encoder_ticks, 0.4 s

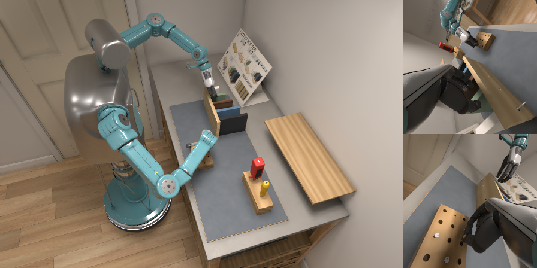R joints 42 49 -48 107 77 -60 -32, 443 -169 63, 2 4 -100, 33 94 5, 0, tips 18 37 106, 19 53 107, 7 44 67. L joints 106 35 -114 88 120 -34 -61, 556 103 162, 31 0 -95, 2 100 0, 36, tips 15 -22 124, 21 -72 125, 4 -73 125. Torso joints 326. Base. Camera 198 -1000 1219, 16 61 -78, 97 -26 0
2525,2605,1503,3263,2928,1362,1689,0,18,37,106,19,53,107,7,44,67,3253,2448,745,3053,3415,1657,1356,36,15,-22,124,21,-72,125,4,-73,125,326,0,0,2048

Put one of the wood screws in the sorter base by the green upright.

2536,2608,1508,3275,2932,1349,1700,0,18,39,105,19,51,106,7,44,67,3252,2448,745,3053,3415,1657,1356,36,15,-22,124,21,-73,125,4,-73,125,326,0,0,2048
